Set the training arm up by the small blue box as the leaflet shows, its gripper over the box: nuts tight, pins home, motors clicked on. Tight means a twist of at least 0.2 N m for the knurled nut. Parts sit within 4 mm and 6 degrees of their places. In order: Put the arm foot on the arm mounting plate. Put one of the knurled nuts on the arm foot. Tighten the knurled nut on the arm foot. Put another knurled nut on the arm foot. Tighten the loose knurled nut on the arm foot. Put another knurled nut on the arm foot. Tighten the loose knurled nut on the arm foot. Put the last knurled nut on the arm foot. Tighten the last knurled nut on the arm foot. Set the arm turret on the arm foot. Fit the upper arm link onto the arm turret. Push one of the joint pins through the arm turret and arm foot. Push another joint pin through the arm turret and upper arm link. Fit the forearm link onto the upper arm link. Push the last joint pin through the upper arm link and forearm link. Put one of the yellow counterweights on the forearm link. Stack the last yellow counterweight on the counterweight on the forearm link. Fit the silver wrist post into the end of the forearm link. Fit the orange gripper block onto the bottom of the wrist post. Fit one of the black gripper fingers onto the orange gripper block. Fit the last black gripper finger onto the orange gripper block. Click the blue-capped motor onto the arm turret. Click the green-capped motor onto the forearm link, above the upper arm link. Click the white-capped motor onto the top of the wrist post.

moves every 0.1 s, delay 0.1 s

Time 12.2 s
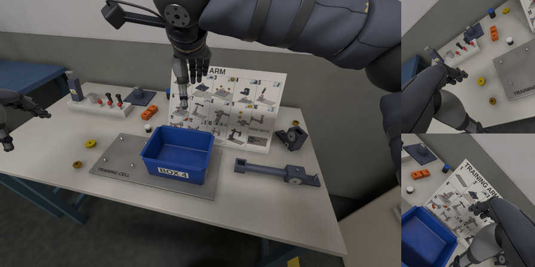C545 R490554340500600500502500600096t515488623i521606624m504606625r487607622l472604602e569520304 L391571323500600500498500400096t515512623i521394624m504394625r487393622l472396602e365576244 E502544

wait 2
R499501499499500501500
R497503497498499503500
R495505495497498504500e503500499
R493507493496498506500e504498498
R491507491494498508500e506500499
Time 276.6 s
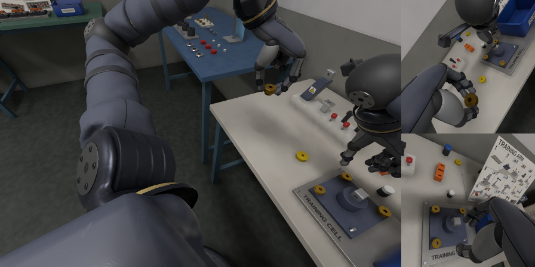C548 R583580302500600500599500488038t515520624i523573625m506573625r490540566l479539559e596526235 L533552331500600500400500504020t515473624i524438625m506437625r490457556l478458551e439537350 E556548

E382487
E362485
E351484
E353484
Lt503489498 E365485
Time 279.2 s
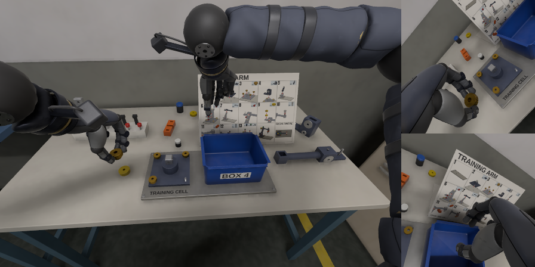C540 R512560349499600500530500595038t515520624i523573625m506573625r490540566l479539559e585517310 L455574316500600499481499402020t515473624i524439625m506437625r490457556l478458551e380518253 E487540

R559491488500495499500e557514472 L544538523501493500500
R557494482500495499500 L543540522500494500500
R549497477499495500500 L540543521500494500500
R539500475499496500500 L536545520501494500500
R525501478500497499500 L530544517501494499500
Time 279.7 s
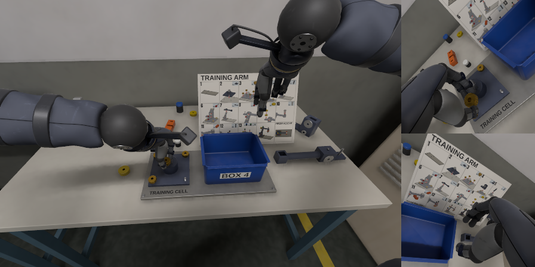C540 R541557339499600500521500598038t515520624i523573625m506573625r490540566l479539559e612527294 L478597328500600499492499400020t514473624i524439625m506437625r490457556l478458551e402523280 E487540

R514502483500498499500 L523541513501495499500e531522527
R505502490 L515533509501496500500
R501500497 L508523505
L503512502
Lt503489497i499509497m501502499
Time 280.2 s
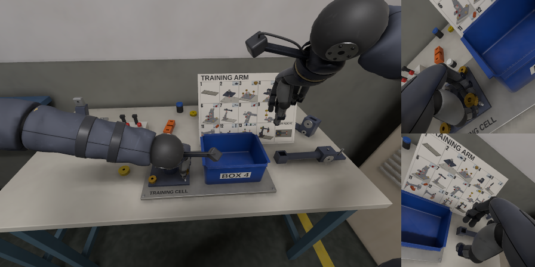C540 R545558335500600500519500598038t515520624i523573625m506573625r490540566l479539559e616529291 L486612332500600500498500400020t514473624i524439625m506437625r490457556l478458551e413532289 E487540

L500500500500499500500
L500499500
Lt502489498
L499500500
L498506501
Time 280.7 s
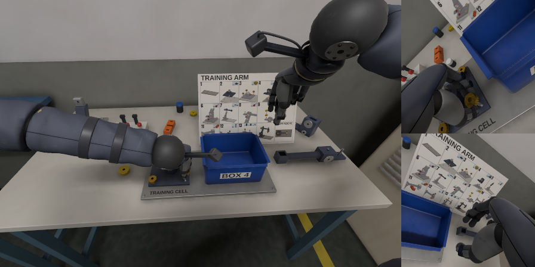C540 R545558335500600500520500598038t515520624i523573625m506573625r490540566l479539559e616529291 L486612333500600500499500400020t515473624i525439625m507437625r490457556l478458551e413532289 E487540

L498512501500500501500
L499512501
L500509500
L500507500
R500500499 L499506500
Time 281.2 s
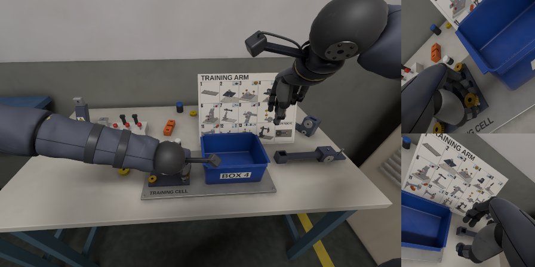C540 R545558335500600500520500598038t515520624i523573625m506573625r490540566l479539559e616529291 L485618333499600500499500400020t514473625i525439625m507437625r490457556l478458551e413535291 E487540

L499506500
L500507501t503488497i498508498
hold
Lt503487497
L499502500t503485496i498508497m499502499
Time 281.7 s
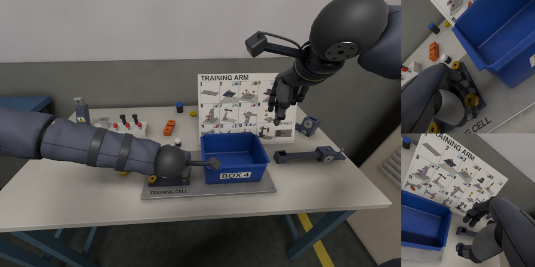C540 R545558335500600500520500598038t515520624i523573625m506573625r490540566l479539559e616529291 L485620333499600500499500400020t515474625i524440625m506438625r490457556l478458551e414537292 E487540

Lt503483496i498509497m499503499
L499502501500502500500t503482495i498510496m500504499e499496499
L499501501500512500500
L499501501500525500500t503483495m500503499
L499501500500536500500e481497490
L499501500500541500500
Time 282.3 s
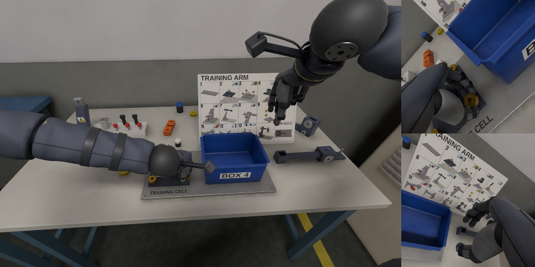C540 R545558335500600500520500598038t515520624i523573625m506573625r490540566l479539559e616529291 L486620333499600500466500406020t516473624i524439625m506438625r490457556l478458551e408535288 E487540

L499501500500535500500
L500501500500526500500e503484496
L500501500500522500500e510477497
L499501501500521500500
L499501501500520500500e496505500
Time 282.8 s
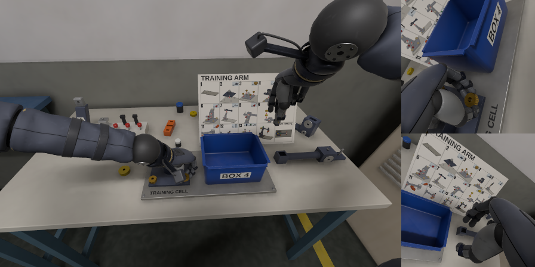C540 R545558335500600500520500598038t515520624i523573625m506573625r490540566l479539559e616529291 L486620333499600500426499433019t516473624i524439625m506438625r490457556l478458551e409526286 E487540

L500500501501520499500e478532500
L500500501500521499500t500485496i498510497e472547499
L499500501500515499500t500493499i499504499m500501500
Lt500501500i500499500m500499500
Lt500502500i500499500m500498500
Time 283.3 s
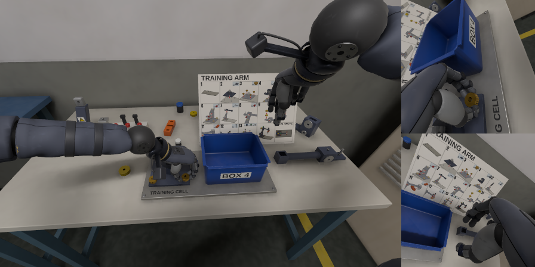C540 R545558335500600500520500598038t515520624i523573625m506573625r490540566l479539559e617529291 L486620333500600501409500459021t516473624i525438625m506438625r490457556l478458551e401541285 E487540

Lt500503500i500497500m500497500
Lt500503500i500496500m500496500
Lt499505500i500491500m500493500r500501502l500501501
Lt499502500i499493500r500502506l501502505
Lr500501505l500501504
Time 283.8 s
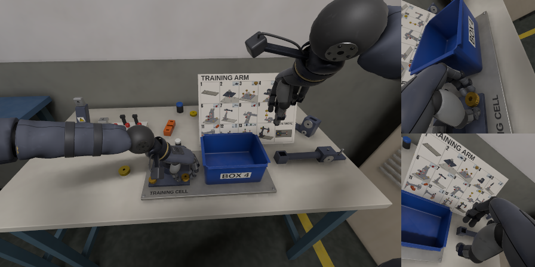C540 R545558335500600500520500598038t515520624i523573625m506573625r490540566l479539559e616529291 L485620333500600501409500459032t516478624i525431625m506431625r490458557l478459551e401541285 E487540

Lm500498500r500501503l500501503
Lr500500502l500500502
L500500500500494500500r500500502e508484501
L500500500500484501500r500500502
L500500499500479501500r500500502l500500502e517468500
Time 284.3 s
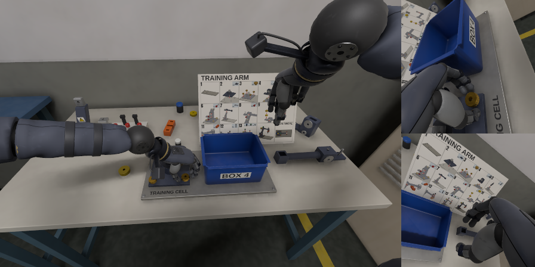C540 R545558335500600500520500598038t515520624i523573625m506573625r490540566l479539559e617529291 L486620333499600501414500449035t516478624i524428625m506428625r490459563l478460556e404534286 E487540

L500499498499477500500r500500502e504490499
L500498499499475499500r500500502e493513500
L499497501500474499500r500500502l501500501e487527501
L499496501501472500500l501500501e491530503
L500495501500464500500r500501501
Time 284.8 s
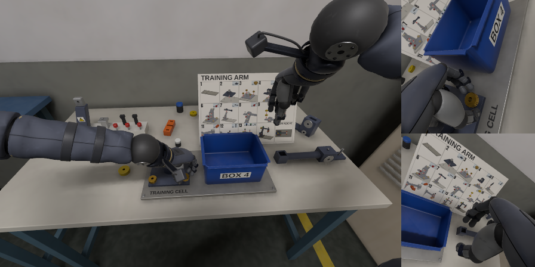C540 R545558335500600500520500598038t515520624i523573625m506573625r490540566l479539559e617529291 L485619333499600500442500418035t516478624i524428625m506428625r490459565l478460558e402540286 E487540

L501494500500456500500l500501501
L501496500500452500500e531503516
L500499500500451500500e537502517
L500500500500451501500
L500500499499450501500e543508515
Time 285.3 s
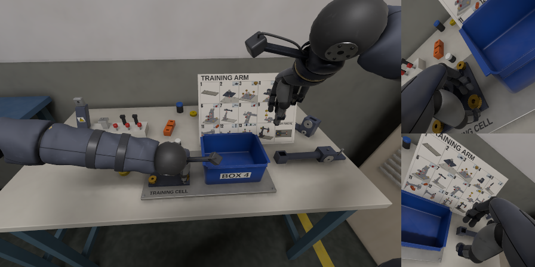C540 R545558335500600500520500598038t515520624i523573625m506573625r490540566l479539559e616529291 L485617333501600500523500403035t516478624i524428625m506428625r490460566l478461560e417544294 E487540

L501501499499450500500
L501500499500451500500
Re500500500 L500501499499451501500e532532507
L500501499499452501500
L500507499499458500500e524522502
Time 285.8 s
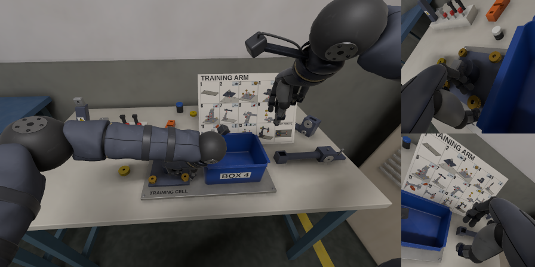C540 R545558335500600500520500598038t515520624i523573625m506573625r490540566l479539559e616529291 L485617333500600500595500470035t516478624i524428625m506428625r490460566l478461560e435556299 E487540

L501510499500467500500t499496500i500504500m500503501e520508501
L501507499500482500500t499495500i500505500m500504501e513500501
L500502500500494500500t500495500i500505500m500505500
Lt500495500i500505500m500506500
Lt500495500i500505500m500506500
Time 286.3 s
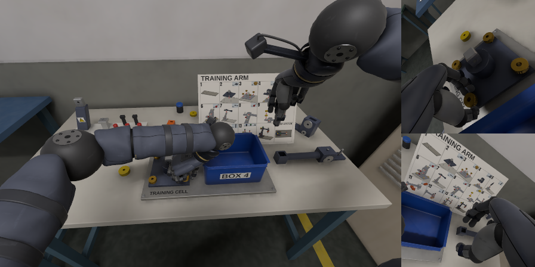C540 R545558335500600500520500598038t515520624i523573625m506573625r490540566l479539559e616530291 L485620333500600500600500501025t515474625i524434625m506434625r490460566l478461560e441558299 E487540

Lt500501500i500505500m500505500
Lt500501500i500506500m500500499
Li500506500
Lt500492498i500502499m500504498
Lt501485497i499503498m500507498r500500498l501499498
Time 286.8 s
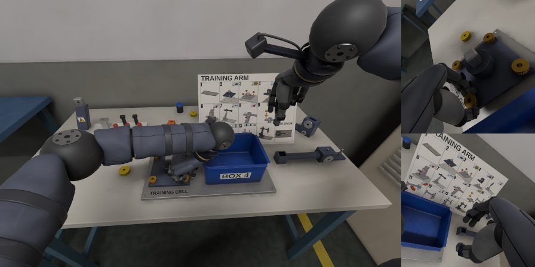C540 R545558335500600500520500598038t515520624i523573625m506573625r490540566l479539559e616530291 L485620333500600500600500501023t515475625i524439626m506435625r490460566l478461560e441558299 E487540

L501500500500503500500t501487497r500500497
L500500500500514500500t501487497i499505498l501499497
L500500500500527500500t501487497i499507498m500508498r500500497e485498499
L500500500500538500500r500500497l500500498e477501498
L499500500500545500500i499506498r500500497l500500498e468504496
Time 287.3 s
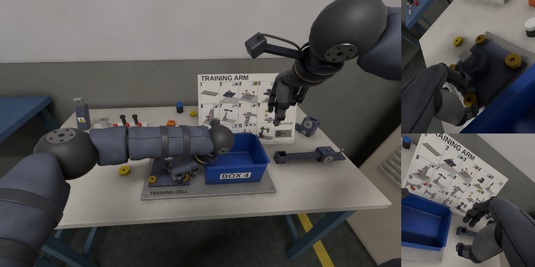C540 R545558335500600500520500598038t515520624i523573625m506573625r490540566l479539559e616530291 L485620333500600500596500472020t516472625i524438625m506436626r490460562l479460556e435557299 E487540

L499500500500548500500t500486496r500500497l500500498
L500500500500549500500t500484495i499506498m500508497r500500497l500499498
L500500500501549500500t500482495i499507498l500499498
L499500500501549500500t500481494m500509496r500499498l500499498e460487487
L499500500500549499500t499481494r500499498l500499498
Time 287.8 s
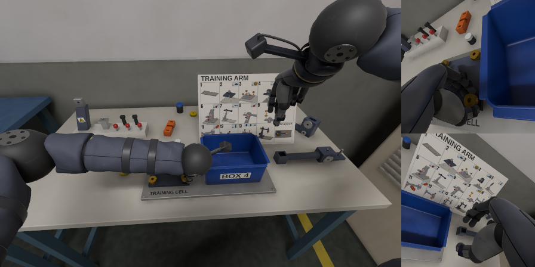C540 R545558335500600500520500598038t515520624i523573625m506573625r490540566l479539559e616530291 L486620333500600500536500407019t516472625i524439625m507437626r490460559l478459553e415554294 E487540

L499500500499549499500i498507498e461492482
L498500500500549500500
L498500500500547500500r499499499e473490484
L498500501500542499500
L498500501499536499500
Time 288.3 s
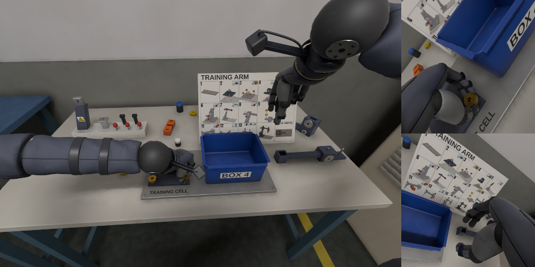C540 R545557335500600500520500598038t515520624i523573625m506573625r490540566l479539559e616529291 L486619332499600500448499414019t517472624i524438626m507436625r490459557l478458551e399548285 E487540

L498500501499532499500t498483495i499509497r500498499l500500499
L498500502500531499500
L498500502500529499500
L499499502500518499500
hold
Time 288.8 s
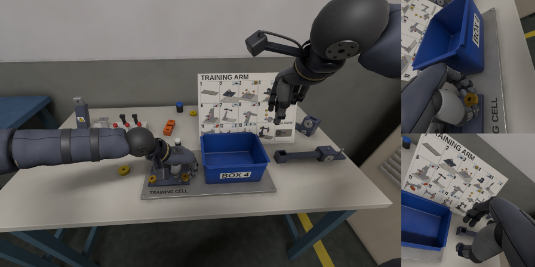C540 R545557335500600500520500598038t515520624i523573625m506573625r490540566l479539559e616529291 L485619332500600500410500457019t516472624i524438625m507436625r490457556l478458551e397550285 E487540

L499500502499501500500
hold
hold
Lt498486496i498506498m499508497
Lt499495499i499502499m500503499
Lt500501500i500499500m500499500
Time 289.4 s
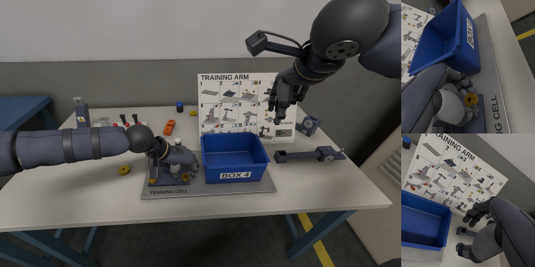C540 R545557335500600500520500598038t515520624i523573625m506573625r490540566l479539559e616529291 L486619332500600500408500460021t516472625i524437625m507436626r490457556l478458551e397550285 E487540

Lt500502500i500498500m500498500
Lt500503500i500497500m500497500
Lt500504500i500496500m500496500
Lt499506500i500492500m500494500r500501502l500501501
Lt499503500r500502506l501502505
Li500496500r500502505l501501504
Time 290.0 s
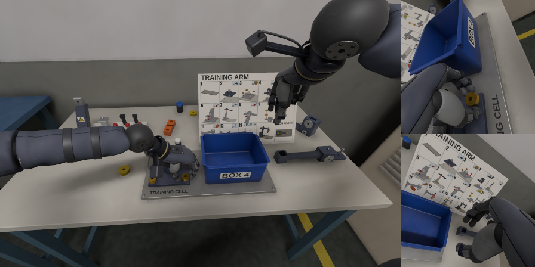C540 R545557335500600500520500598038t515520624i523573625m506573625r490540566l479539559e616529291 L485619333500600500409500460033t516478625i524430626m507430626r490457557l478459551e397550285 E487540

Lt499500500r500501507l501501506
L500499500500498500500r500501505
L500500500500488500500r500501504l500501504
L499500499500476500500r500500502l500500502e498490498
L500499498500469500500r500500501e496507498
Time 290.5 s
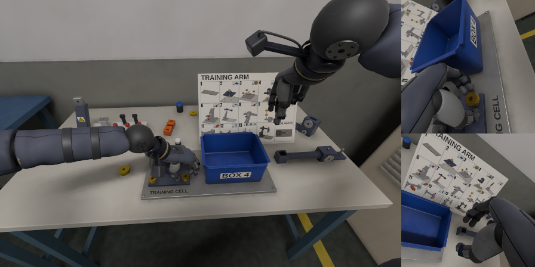C540 R545557335500600500520500598038t515520624i523573625m506573625r490540566l479539559e616529291 L485620333500600500414500448036t515479625i524428626m507428626r490460565l478461559e397548284 E487540

L500496499500465500500e497521500
L499495500500462500500e504518504
L500494501500457500500e515507510
L501496500500453500500e526504516
L501496500500451501500e533503519
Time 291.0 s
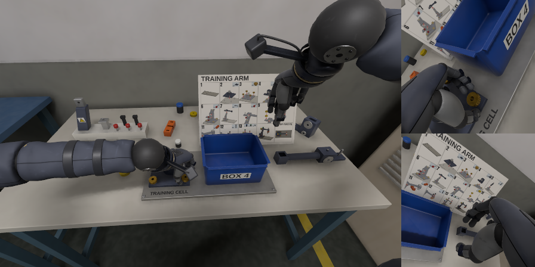C540 R545558335500600500520500598038t515520624i523573625m506573625r490540566l479539559e617529291 L485618332501600499470500405036t515479625i524428626m507428626r490460566l478461559e402555288 E487540

L501498499500451501500e540504520
L501500499500450501500
L500500500499450501500
L500501499499451501500e544501513
L501501498499451501500e544487511
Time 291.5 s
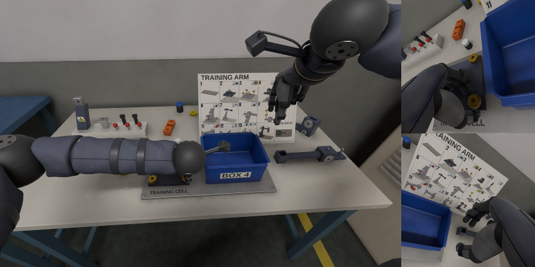C540 R545557335500600500520500598038t515520624i523573625m506573625r490540566l479539559e616529291 L485617332501600500559499419036t515479625i524428626m507428626r490460566l478461559e423558297 E487540

L501500499499450501500
L500501500499452501500e533509504
L500507500499459500500e528503503
Re500500499 L500510500500468500500t500494500i499506500m500506500e521498501
L500506499500483500500e512499501
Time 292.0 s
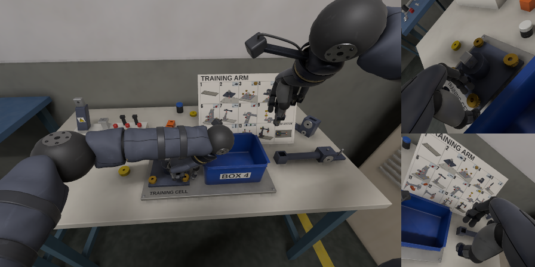C540 R545557335500600500520500598038t515520624i523573625m506573625r490540566l479539559e616529291 L485618332500600500600500491035t515479625i524428626m507428626r490460566l478461559e440557299 E487540

L500501499i500506500m500506500
Lt500495500i500506500m500506500
L500500500500500500500t500495500i500506500m500506500
Lt500500499i500506500m500501500
L500500500t500495498i500502499m499503498
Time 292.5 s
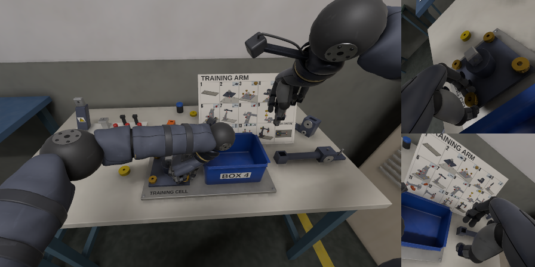C540 R545558335500600500520500598038t515520624i523573625m506573625r490540566l479539559e616529291 L485620332500600500600500501022t515473625i524436626m507436626r490460566l478461559e441558299 E487540

Lt501488497i499505498m499506497r500500498l501500498
Lt501483495i498506497m499508496r500500497
Lt501487497m500506498l501500497
L500499500500503500500i499506498r500500497
L500499500500515500500m500506498r500500497l500500498
